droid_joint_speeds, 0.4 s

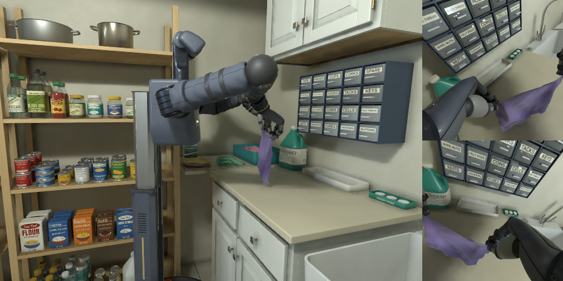R joints 106 27 -99 122 61 -68 107, 464 35 1164, -2 31 -95, 100 6 0, 0, tips 14 44 124, 22 50 126, 4 50 125, -13 47 122, -27 49 110. L joints 68 77 -58 135 69 -69 69, 451 234 1164, 2 -31 -95, -100 -6 0, 0, tips 14 -42 125, 21 -52 126, 4 -49 126, -12 -47 121, -27 -49 109. Torso joints 807. Base. Camera 288 -1078 1286, -9 99 -13, 100 10 1

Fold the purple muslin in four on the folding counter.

[-0.11, -0.03, -0.07, -0.12, -0.12, 0.06, -0.05, 1.00, 0.000, 0.000, 0.000, 0.000, 0.000, 0.000, 0.000, 0.000, 0.000, 0.000, 0.000, 0.000, 0.000, 0.000, 0.000, -0.16, -0.05, -0.09, -0.11, -0.20, 0.17, -0.03, 1.00, 0.000, 0.000, 0.000, 0.000, 0.000, 0.000, 0.000, 0.000, 0.000, 0.000, 0.000, 0.000, 0.000, 0.000, 0.000, 0.000, 0.000, 0.000, 0.000]
